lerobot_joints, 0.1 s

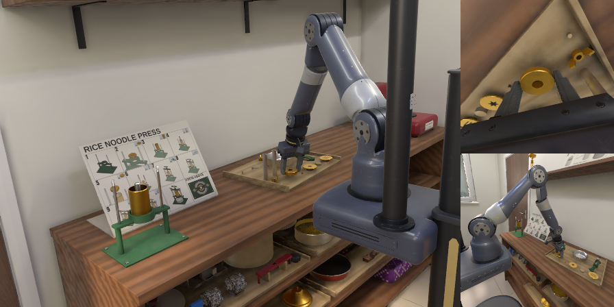R joints 22 52 94 1 17 -1, 519 -188 48, 27 -11 -96, 38 92 0, 55. Torso joints 573. Base. Camera -468 1009 597, 71 -64 -29, -68 -73 -7
{"j1.pos": 22.4, "j2.pos": 51.6, "j3.pos": 94.4, "j4.pos": 0.6, "j5.pos": 16.9, "j6.pos": -0.6, "grip.pos": 50, "t1.pos": 572.8, "forward.pos": 0.0, "left.pos": 0.0, "turn_left.pos": 0.0}

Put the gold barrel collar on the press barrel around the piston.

{"j1.pos": 19.9, "j2.pos": 44.4, "j3.pos": 96.4, "j4.pos": 1.4, "j5.pos": 22.1, "j6.pos": -2.4, "grip.pos": 41, "t1.pos": 572.9, "forward.pos": 0.0, "left.pos": 0.0, "turn_left.pos": 0.0}
